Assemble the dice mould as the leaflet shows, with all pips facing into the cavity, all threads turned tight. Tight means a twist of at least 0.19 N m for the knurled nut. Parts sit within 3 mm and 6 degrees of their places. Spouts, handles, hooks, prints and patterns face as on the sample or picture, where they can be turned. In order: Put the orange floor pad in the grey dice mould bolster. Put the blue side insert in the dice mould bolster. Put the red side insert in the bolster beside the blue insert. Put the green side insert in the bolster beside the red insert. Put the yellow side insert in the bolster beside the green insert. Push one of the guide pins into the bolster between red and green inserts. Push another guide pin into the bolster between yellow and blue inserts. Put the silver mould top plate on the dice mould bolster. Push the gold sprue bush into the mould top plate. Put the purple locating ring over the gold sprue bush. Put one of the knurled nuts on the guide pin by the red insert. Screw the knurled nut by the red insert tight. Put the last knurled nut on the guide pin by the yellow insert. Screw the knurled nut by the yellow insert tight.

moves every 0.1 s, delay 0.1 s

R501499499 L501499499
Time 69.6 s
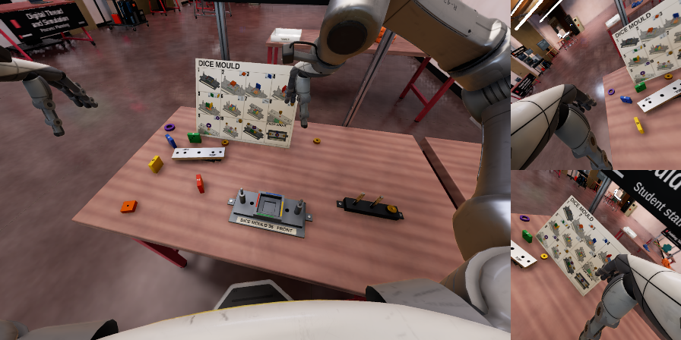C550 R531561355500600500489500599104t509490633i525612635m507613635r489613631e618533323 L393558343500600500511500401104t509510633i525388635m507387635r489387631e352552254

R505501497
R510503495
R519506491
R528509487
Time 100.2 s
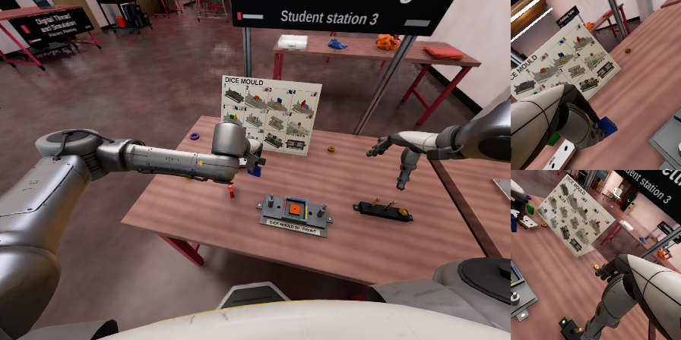C550 R595590328500600500489500599104t509490633i525612635m507613635r489613631e645501241 L505617352500600501462501408002t516463634i517437635m507452570r489455563e406569318

L546498467500493500500e556509514
L545499467500493500500e558507511
L543500469500494500500e557507507
L540501471500495500500e554507503
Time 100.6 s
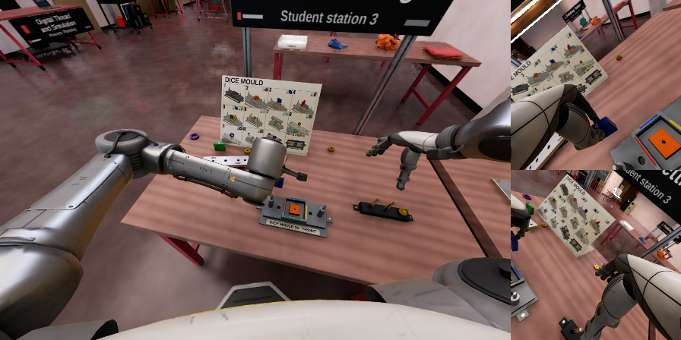C550 R595590328500600500489500599104t509490633i525612635m507613635r489613631e645501241 L525617338500600500472500404002t516463634i517437635m507452570r489455563e428573324

L532503476500496500500e543497503
L524506481500497500500e533490503
L514507488e519492502
L507507493500499500500
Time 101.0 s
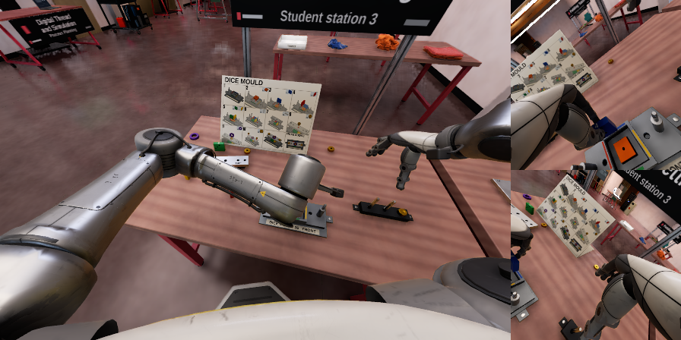C550 R594590328500600500489500599104t509490633i525612635m507613635r489613631e645501241 L539619328500600501478500402002t516463634i517437635m507453570r489455563e446573325

L503505497
L501503498
hold
hold
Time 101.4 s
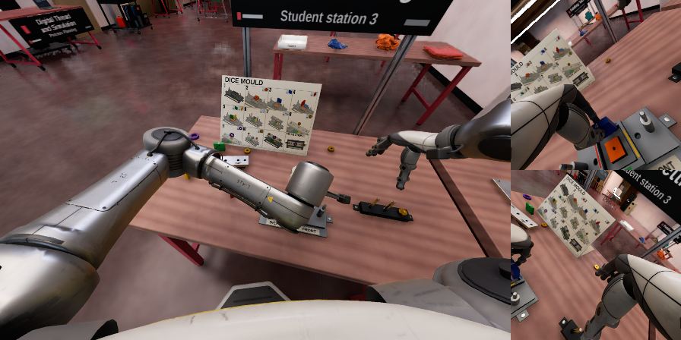C550 R594590328500600500489500599104t509490633i525612635m507613635r489613631e645501241 L542622327500600500479500402002t516463634i517437635m507453570r489455563e450573325

hold
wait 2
L499500498501500499500
L498501497
L498503497
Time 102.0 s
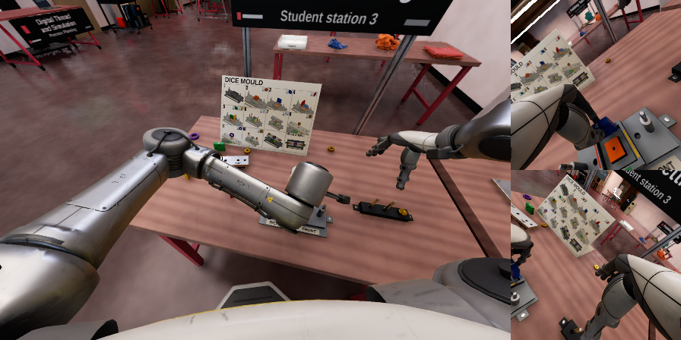C550 R594590328500600500489500599104t509490633i525612635m507613635r489613631e645501241 L541622327500600501479501402002t516463634i517437635m507453570r489455563e449574325

L499505498
L499507499t500495499i501506498m500499499r500499499
L499508499
L500507499
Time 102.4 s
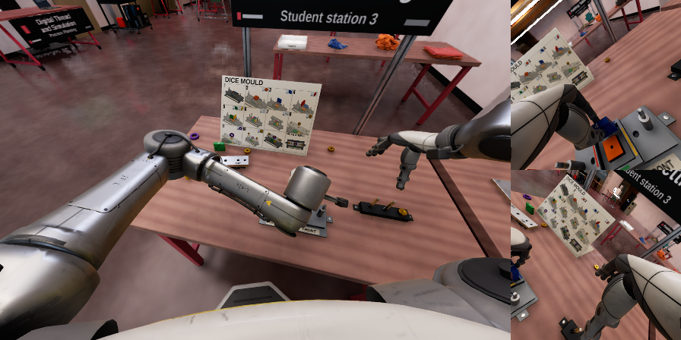C550 R594590328500600500489500599104t509490633i525612635m507613635r489613631e645501241 L541625326500600501479501402003t516463634i517437635m507452570r489454562e449576324

L501507498t500494498
L500506498
L499505498
L499502499
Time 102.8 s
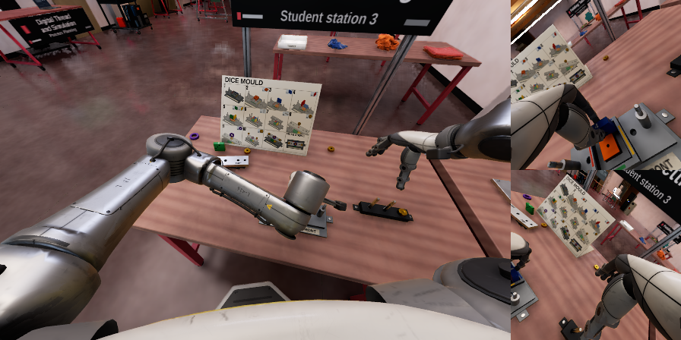C550 R594590328500600500489500599104t509490633i525612635m507613635r489613631e645501241 L542628326500600501479501402003t516463634i517437635m507451569r489454562e449577324

hold
hold
Lt500496499i500504499
Lt500499500i500501500
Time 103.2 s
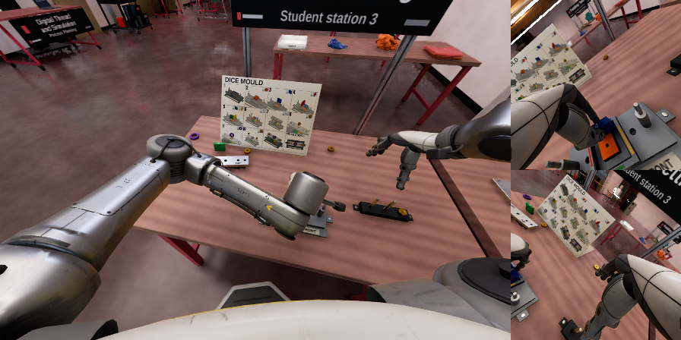C550 R594590328500600500489500599104t509490633i525612635m507613635r489613631e645501241 L542628326500600501479501402003t516463634i517437635m507451569r489454562e450578324

Lt500501500i500499500
hold
Lt500501500i500499500
Lt500501500
Lt500503500i500497500
Li500498500
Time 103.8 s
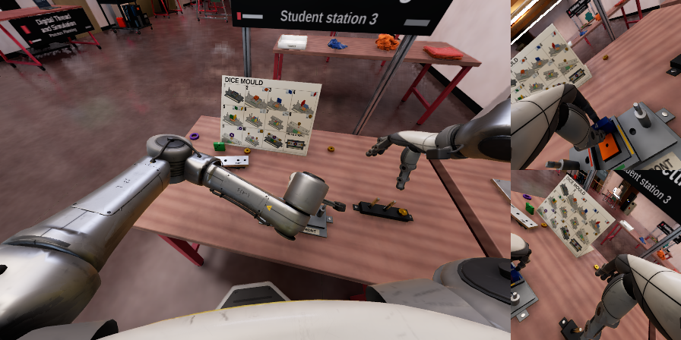C550 R594590328500600500489500599104t509490633i525612635m507613635r489613631e645501241 L542628326500600501479501402006t516465634i517435635m507451569r489454562e450578324

Lt500501500i500497500m500500502r500501502
Lt500501500i499498500r500502505
Li499498500m500503505r500502507
L499494499m500501504r500501506
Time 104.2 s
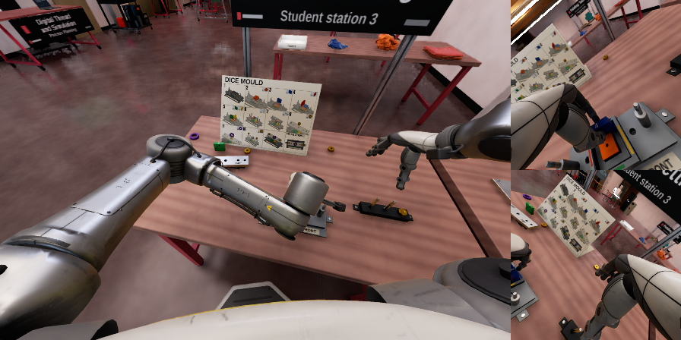C550 R594590328500600500489500599104t509490633i525612635m507613635r489613631e645501241 L542628326500600501479501402009t516467634i517432635m507452571r489455564e450578324

L498488499r500500504
L494480502501499500500m499500502e497487504
L488475507t500501500m499500502r500500501e491473508
L476477515m500500502r500500501e475464510
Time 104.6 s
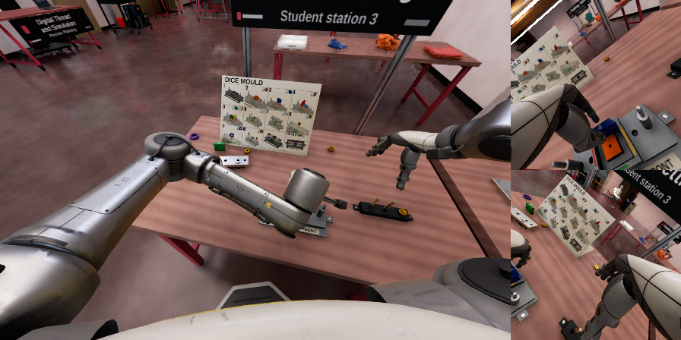C550 R594590328500600500489500599104t509490633i525612635m507613635r489613631e645501241 L540623327500600502480502402009t516467634i516430635m507453575r489456570e448572326

L464481523m500500502e461471506
L456485527499499500500m500500502e452481501
L454488528m500500502e450486497
L454490529m500500503e451492493
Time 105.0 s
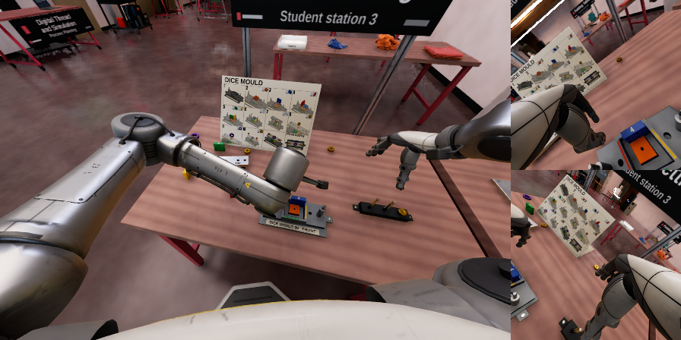C550 R594590328500600500489500599104t509490633i525612635m507613635r489613631e645501241 L528616335501600502480502402010t515468634i516430635m507454577r489456571e434564327

L455491529500499500500e452499489
L455491529m500499502
L454492529500499500500
L454491529500499501500
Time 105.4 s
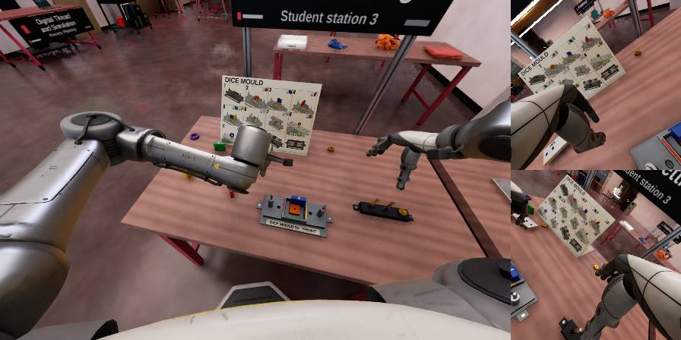C550 R594590328500600500489500599104t509490633i525612635m507613635r489613631e645501241 L509612348501600501481501402010t515468634i516430635m507454580r489456571e414561323

L454491529
L454491529500499500500e464487483
L454491529e466487482
L454490529500498500500e471488483
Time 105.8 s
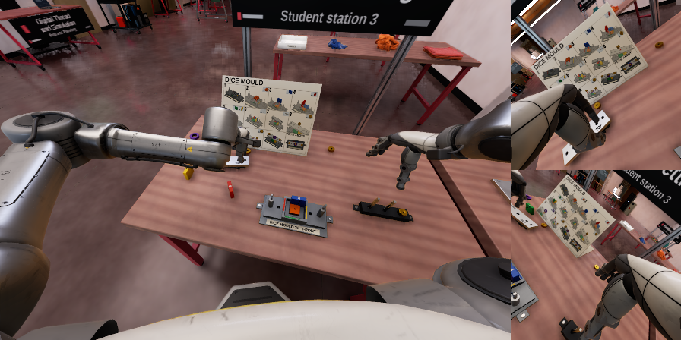C550 R595590328500600500489500599104t509490633i525612635m507613635r489613631e645501241 L488609362500600500483500402010t515468634i516430635m507453581r489456571e394555314

L454491529e475488484
L454492529e477488484
L454491528500499500500
L456493527
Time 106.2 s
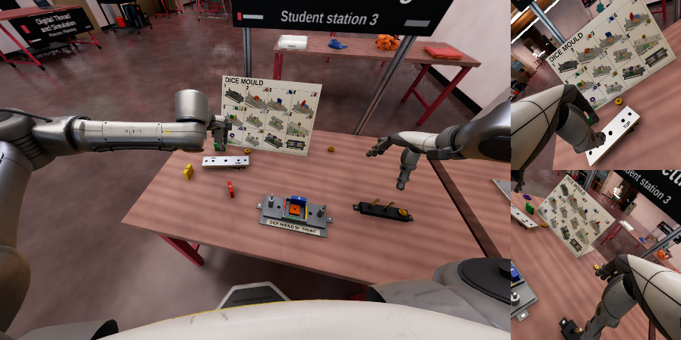C550 R595590328500600500489500599104t509490633i525612635m507613635r489613631e646501241 L472606373500600500484500401010t515468634i516430635m507453581r489456571e386551308

L458495526
L464499523
L471502518501499500500
L482505511
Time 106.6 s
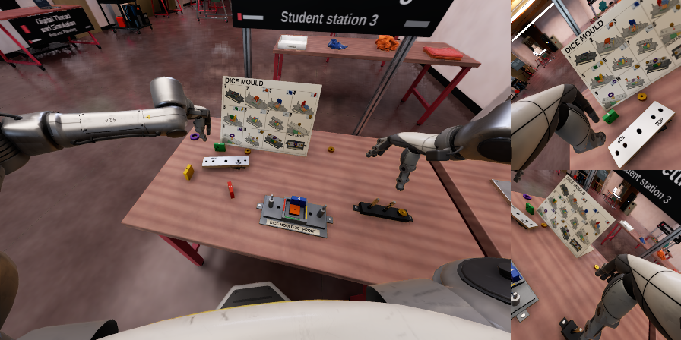C550 R595590328500600500489500599104t509490633i525612635m507613635r489613631e646501241 L454605384500600499485499401010t515468634i516430635m507453581r489456571e380549303

L490507504
L496505500
hold
hold
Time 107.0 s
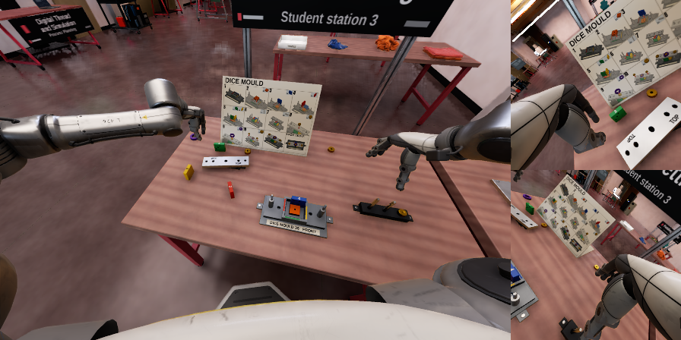C550 R595590328500600500489500599104t509490633i525612635m507613635r489613631e646501241 L449607387500600500486500401010t515468634i516430635m507453581r489456571e378550302

hold
R498499499
R495498499500501503500
R488496499499503507500
R479494500499506513500
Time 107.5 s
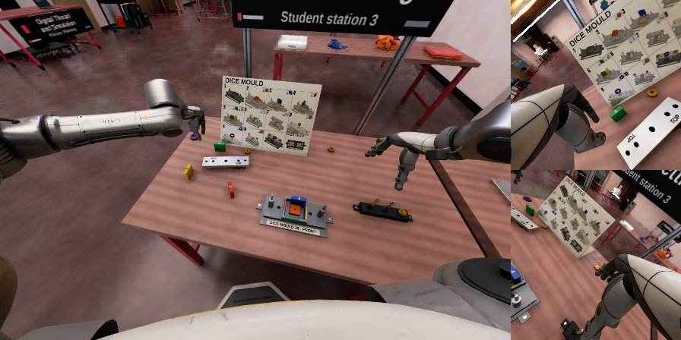C550 R593590328497600500490500599104t509490633i525612635m507613635r489613631e646502241 L449607387500600500486500401010t515468634i516430635m507453581r489456571e378550302

R470491501498508518500e506514507
R462487501496509524500e508517508 Le502497502
R455482501494511529500e509518511
R450475502492514534500e509517515
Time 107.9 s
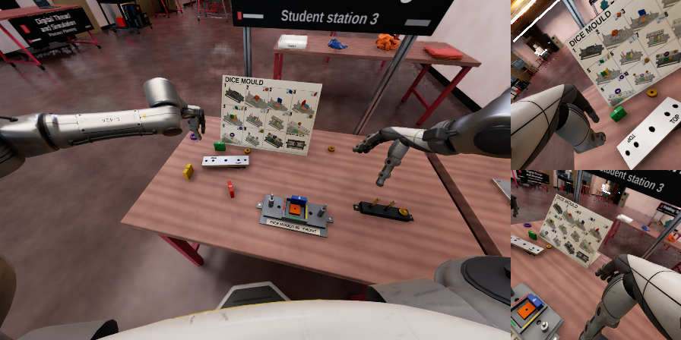C550 R579585329469595497501504600104t509490633i525612635m507613635r489613631e648505243 L449606387500600500486500401010t515468634i516430635m507453581r489456571e379549302

R445468503489515538500e509519518
R442459503485516542500e507520522
R441452504480516545500e507521526
R443444505476516547500
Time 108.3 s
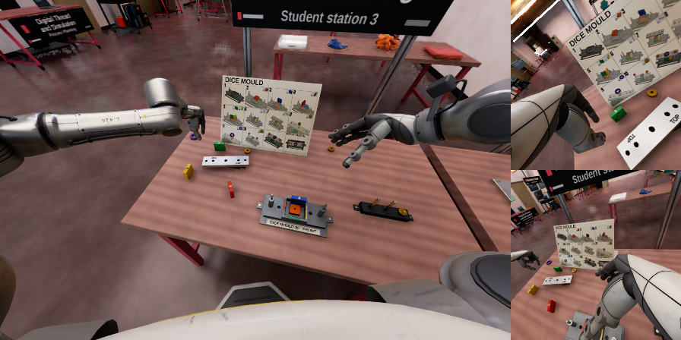C550 R554569330423563494515528595104t509490633i525612635m507613635r489613631e651512249 L449607387500600500486500401010t515468634i516430635m507453581r489456571e378549302

R447439506470516548500
R451437507464516548500e500515537
R455437509459514547500e496511541
R458439511453513545500e492506544
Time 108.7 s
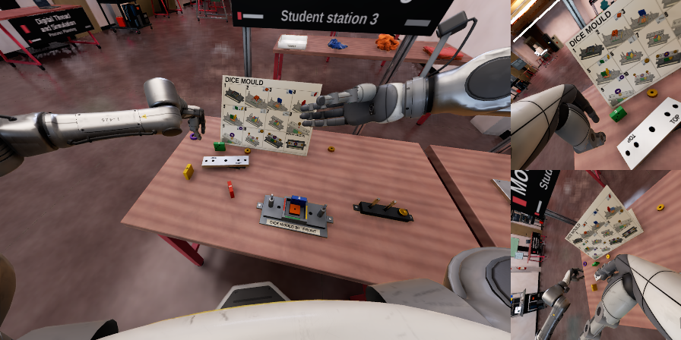C550 R532542333400500501500574567104t509490633i525612635m507613635r489613631e652519262 L449606387500600500486500401010t515468634i516430635m507453581r489456571e378549302

R461446513448512542500e488503546
R462455515444511538500e483498547
R463465520440511535500e479494548
R464475527436514533500
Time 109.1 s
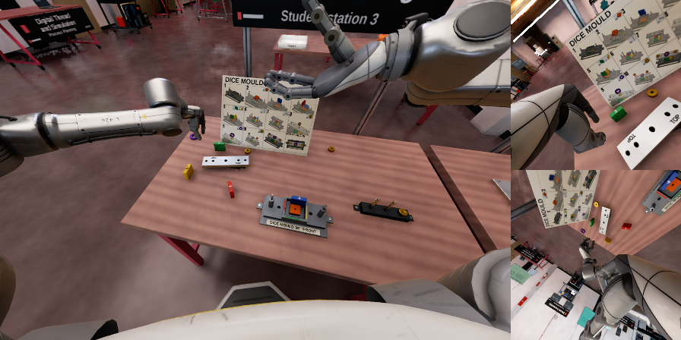C550 R517519341416459536457590503104t509490633i525612635m507613635r489613631e647519279 L449607387500600500486500401010t515468634i516430635m507453581r489456571e379549302

R467486534436519531500
R471495536439522529500
R475503534442524528500e467499545
R477510528444525527500e465498541
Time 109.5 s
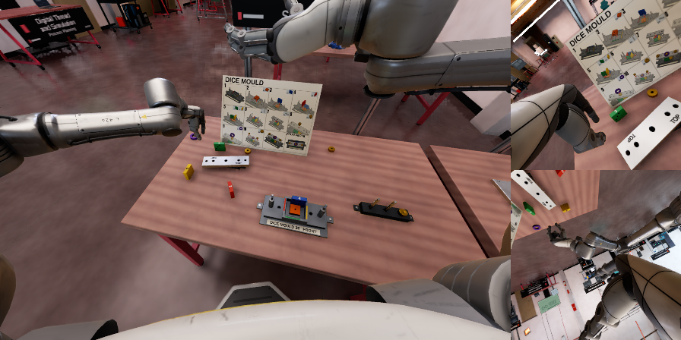C550 R504517359452492587416532457104t509490633i525612635m507613635r489613631e633515303 L450607387500600500486500401010t515468634i516430635m507453581r489456571e379549301

R476515520446526525500e464499539
R476519512448526523500e462500537
R475523504451527522500e461499534
R476525498454528520500e460498530
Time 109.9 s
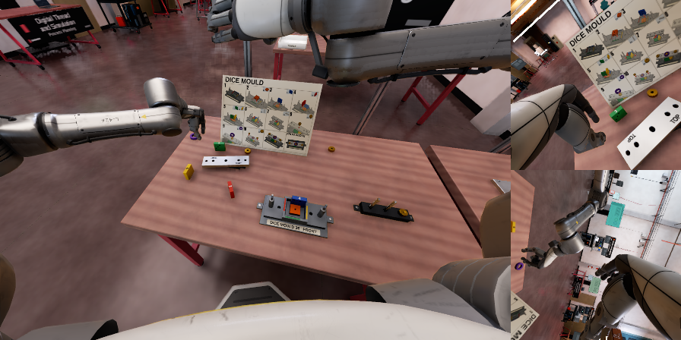C550 R495527366479549584403477489104t509490633i525612635m507613635r489613631e617514317 L450607387500600500486500401010t515468634i516430635m507453581r489456571e379549301

R478526492457528517500e460500527
R480525487460528514500
R482525483464528512500
R484523481469528510500
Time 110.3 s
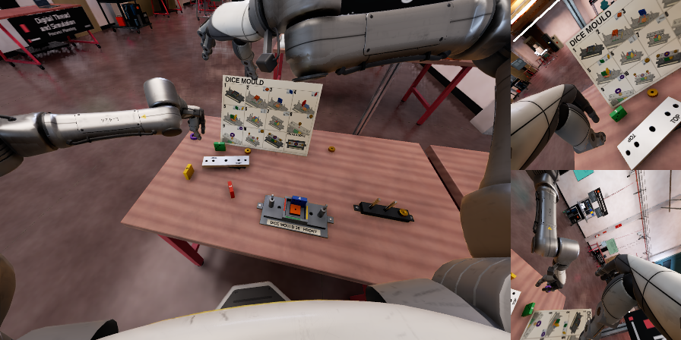C550 R487540360492587548417467545104t509490633i525612635m507613635r489613631e602512326 L450607387500600500486500401010t515468634i516430635m507453581r489456571e379549301

R486520480474527507500e464501516
R488518479477525505500e466502514
R491516479481523503500e469501511
R494513481485521501500e472500509
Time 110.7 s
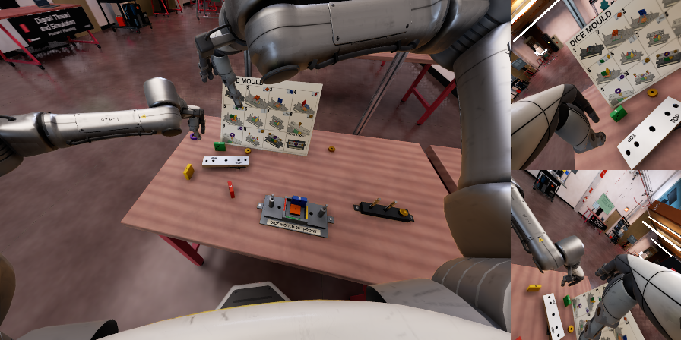C550 R483548352496598521439481577104t509490633i525612635m506613635r489613631e591512331 L450606387500600500486500401010t515468634i516430635m507453581r489456571e379549301

R496511482488519500500e475500507
R497509484490516500500e479502506
R498507487493513499500e483501504
R499505489495510499500e486501503
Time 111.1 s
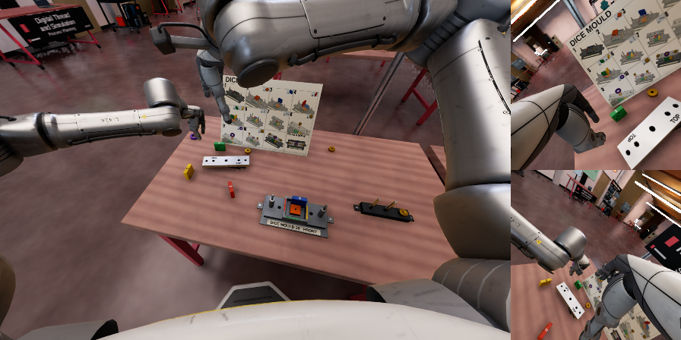C550 R481553344499600504462495592104t509490633i525612635m507613635r489613631e581512334 L450607387500600500486500401010t515468634i516430635m507453581r489456571e379549301

R500503492496508499500e490502503
R501501495
hold
R501499498500500500500
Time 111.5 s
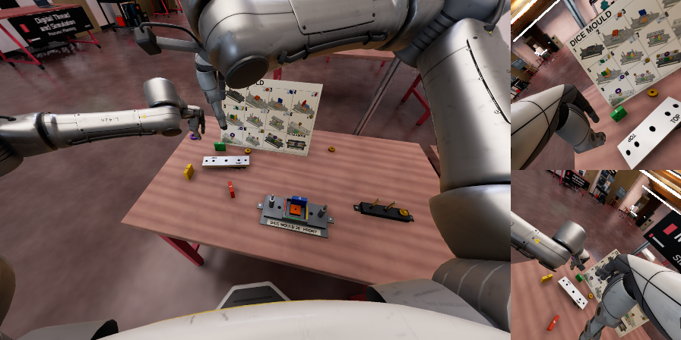C550 R481554342500600500470500596104t509490633i525612635m507613635r489613631e576512334 L450607387500600500486500401010t515468634i516430635m507453581r489456571e379549301

hold
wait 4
R502499498
hold
hold
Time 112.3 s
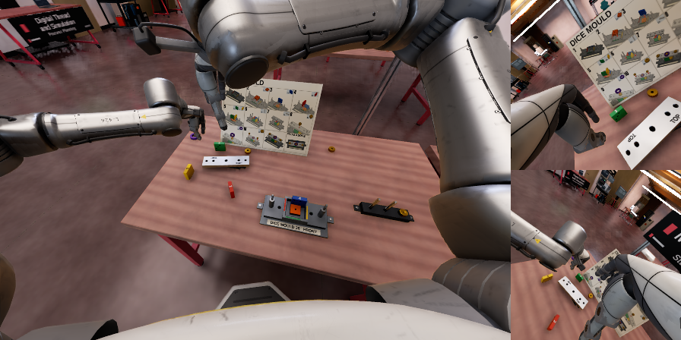C550 R481554341500600500470500596104t509490633i525612635m507613635r489613631e576512334 L450607387500600500486500401010t515468634i516430635m507453581r489456571e379549301

hold
R501500499
R501502499 L501498499
R501505499e500507500 Le502504502
R501508498e500511500 Le502505502
R502511499e500515500 L501499499e502507502
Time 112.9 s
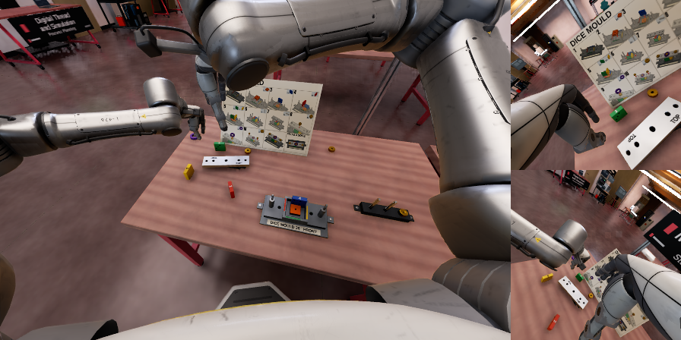C550 R481554341500600500470500596104t509490633i525612635m507613635r489613631e576512334 L450606387500600500486500401010t515468634i516430635m507453581r489456571e379548301

R501513499e500516501 Le502506502
R501516499e500519501 Le502508502
R501518498e500521501 Le502508501
R501520499e500522501 Le502509501
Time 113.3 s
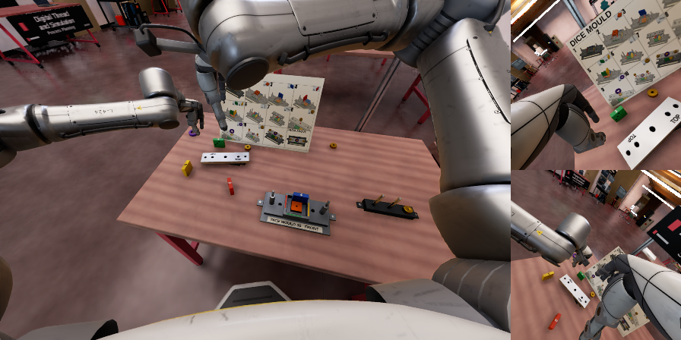C550 R481554341500600500470500596104t509490633i525612635m507613635r489613631e576512334 L450600387500600500486500401010t515468634i516430635m507453581r489456571e379545301

R501520499e500522501 Le502509501
R501521499e500523501 Le502509501
R502521498e500523501 Le503510501
R502520499e500522501 Le503510502
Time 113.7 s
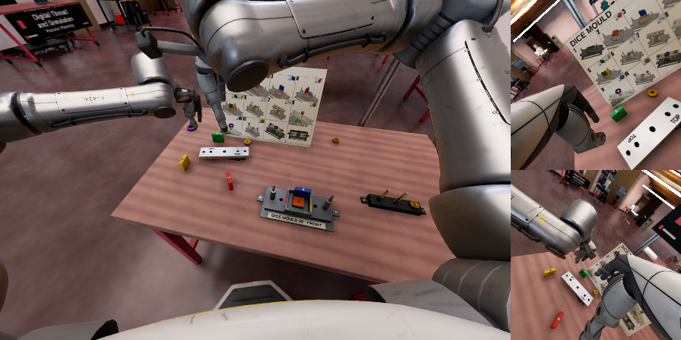C550 R481555341500600500470500596104t509490633i525612635m507613635r489613631e576512335 L450592387500600500486500401010t515468634i516430635m507453581r489456571e379540301

R501518499e500521501 Le503509502
R501517499e500520500 Le503509501
R501515498e500519499 L501499499e503510501
R501512499e500517499 L501499499e503509501
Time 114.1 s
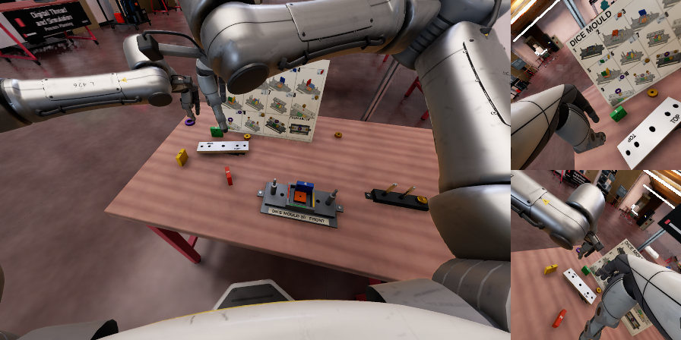C550 R481555341500600500470500596104t509490633i525612635m507613635r489613631e576513335 L450584387500600500486500401010t515468634i516430635m507453581r489456571e379536301

R501508499e500512500 Le503507502
R501504499e500508501 L501499499
hold
hold
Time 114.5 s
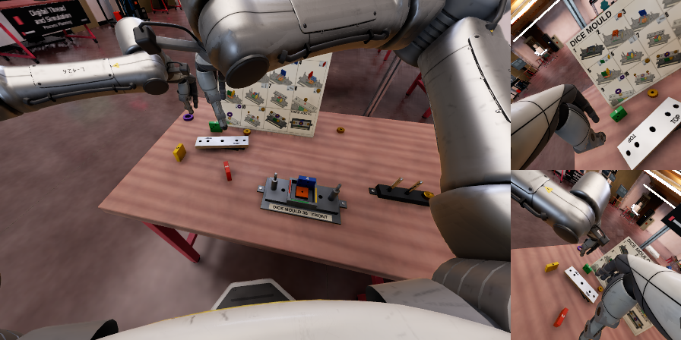C550 R481554341500600500470500596104t509490633i525612635m507613635r489613631e576512334 L450578387500600500486500401010t515468634i516430635m507453581r489456571e380533301

R501500499
hold
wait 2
Ri499500500m500494500r500499500
Ri496500500m499469495r499481501
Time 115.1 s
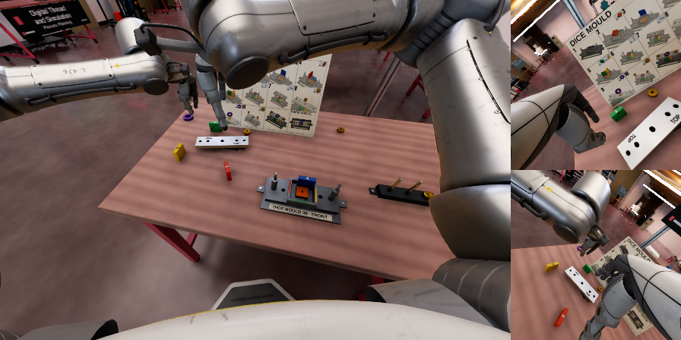C550 R481554341500600500470500596104t509490633i525612635m506611635r489613631e576512335 L450578387500600500486500401010t515468634i516430635m507453581r489456571e380533301

Ri494500500m499443473r499449488
Ri493500499m500446455r500435456
Rm501470454r501456445
Rm500491473r502484459
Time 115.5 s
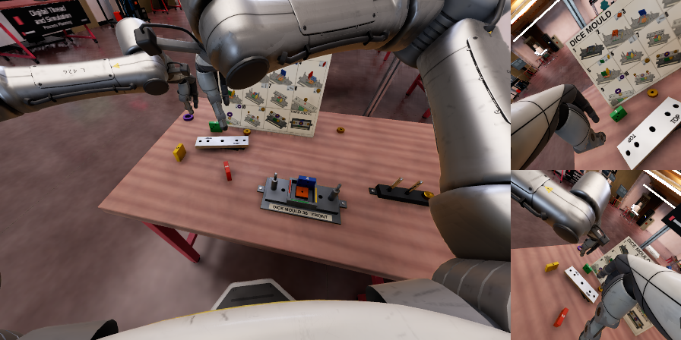C550 R481554341500600500470500596072t509490633i517609635m506548592r488545591e576512335 L450578387500600500486500401010t515468634i516430635m507453581r489456571e380533301

Rm501498490r501498484
Rm500500497r501499493
R501500499t501503501i500501500r500500496 L500498499
R501506499t501507501i500498500m500500499 L498494501
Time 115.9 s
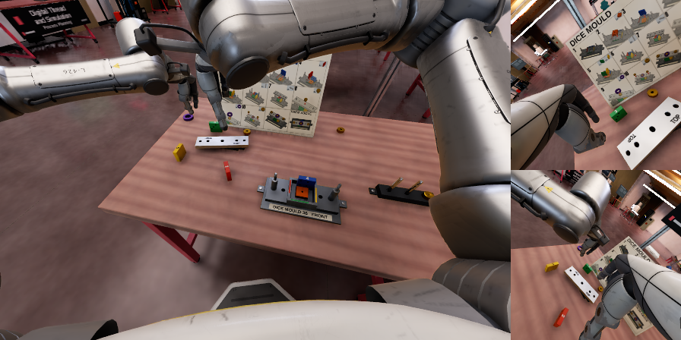C550 R481554341500600500470500596071t509490633i517608636m506547581r490543572e576512335 L450578387500600500486500401010t515468634i516430635m507453581r489456571e380533301

R501513498t502510501i500495500 L494490505500499500500
R501524499t502510500i500491500 L485490512
R501534499t502509500i500491500 L476493519500498500500
R500543500t502509500i500490500 L472498521500498500500
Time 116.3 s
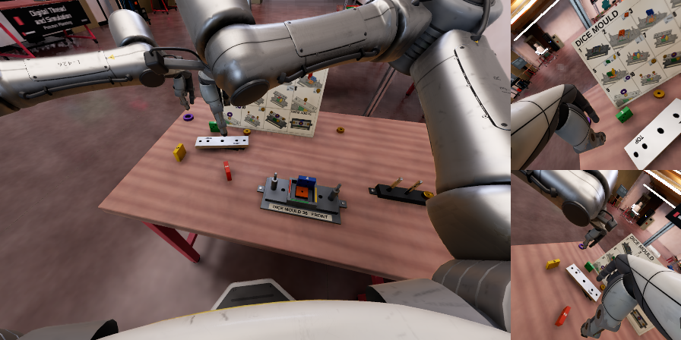C550 R481564342500600500470500596053t511503634i517598636m507547580r489543572e576518337 L443575392500600500487500401010t515468634i516430635m507453581r489456571e379532300

R500549500t500502500i500499500 L474504520500498500500
R501551499t500515500i500486500m500500498r500501498e498534507 L483507513
R501548498t500500499i500500499m500500499r500501500e499533506 L492508506500499501500
R501539498t500502499i499499499m500500501e498528504 L498504501
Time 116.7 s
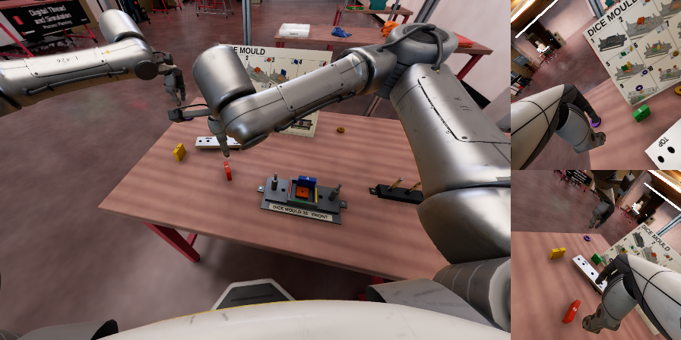C550 R481582342500600500471500596039t512513634i517588636m507547579r489544571e575528339 L436577398501600499489499401010t515468634i516430635m507453581r489456571e379533300

R501531498t500498500i500502500m500500501r500500501
R501522499i500499500 L501499498501500500500
R501514500
R501508500
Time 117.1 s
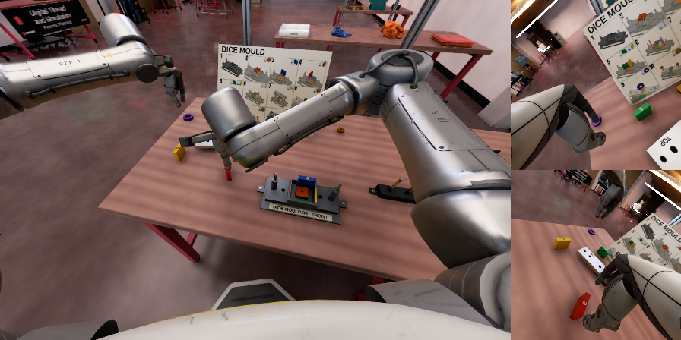C550 R480595342500600500470500596041t512512634i516590635m507547580r489544571e575539340 L435578398500600500489500401010t515468634i516430635m507453581r489456571e379534300

R501504499
hold
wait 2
R501499499500501500500
hold
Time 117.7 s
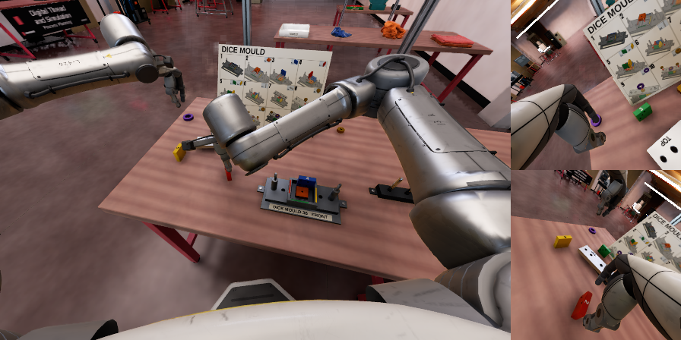C550 R480596342500600500470500596041t512512634i516590635m507547580r489544572e575540341 L435578398500600500489500401010t515468634i516430635m507453581r489456571e379534300

hold
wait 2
L502499499
L503498499
L503498499
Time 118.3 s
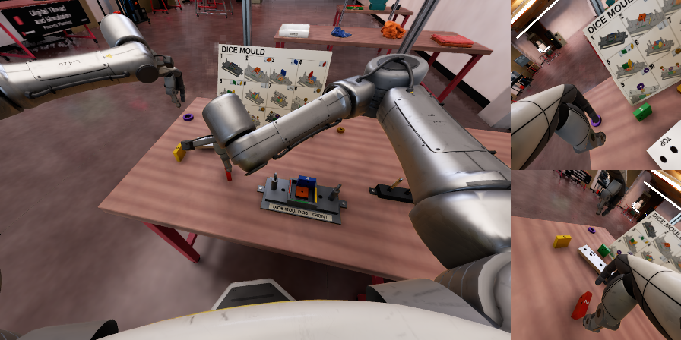C550 R481596342500600500471500596041t512512634i516590635m507547580r489544572e574540341 L435578398500600500489500401010t515468634i516430635m507453581r489456571e379534300

hold
hold
L501499499
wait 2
R501503499
R501507499
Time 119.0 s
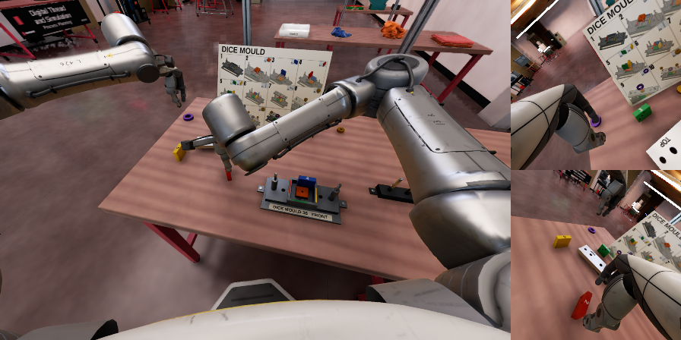C550 R481596342500600500471500596041t512512634i516590635m507547580r489544572e574540341 L436578398500600500489500401010t515468634i516430635m507453581r489456571e379534301

R501512499
R501514499501499501500
R501514499
R501512499500500500500
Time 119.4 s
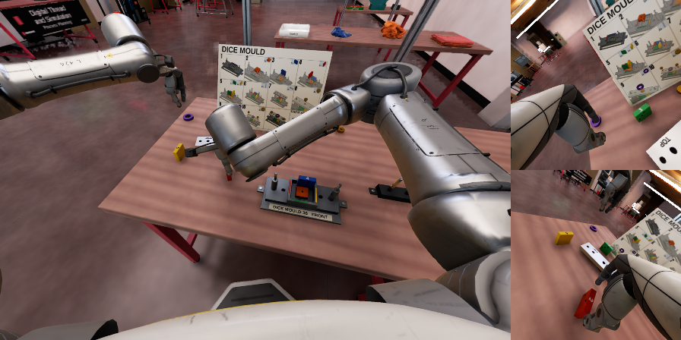C550 R480602342500600501470499596041t512512634i516590635m507547580r489544572e575545341 L436578398500600500489500401010t515468634i516430635m507453581r489456571e379534301

R501510499
R501507500
hold
R501500499
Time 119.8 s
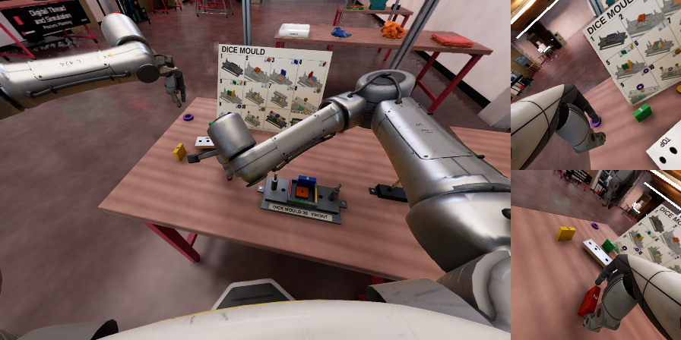C550 R481605342500600500471500596041t512512634i516590635m507547580r489544572e574547341 L436578398500600500489500401010t515468634i516430635m507453581r489456571e379534301

hold
Ri500496500
Rt500501500i500495500
Ri500495500
Rt500501500i500495500
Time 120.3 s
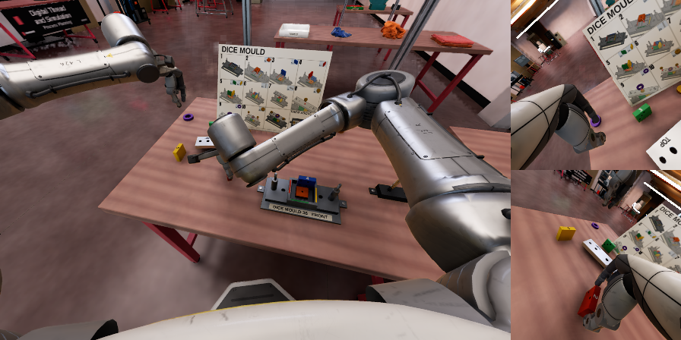C550 R480605342500600500471500596038t512512634i516586635m507547580r489544572e574547341 L436578398500600500489500401010t515468634i516430635m507453581r489456571e379534301

Rt500501500i500495500
Rt500502500i500495500
Ri500495500
Rt501503500i500495500
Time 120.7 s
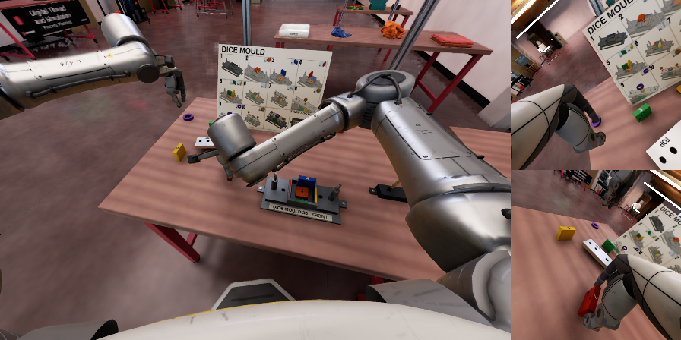C550 R480605342500600500471500596033t513514634i516580635m507547580r489544572e574547341 L436578398500600500489500401010t515468634i516430635m507453581r489456571e379534301

Rt501503500i500495500
Rt500500499i500499500
Rt500505499i500495499m500500499r500500499
Rt500509499i501491498m500500496r500500497
Rt500509499
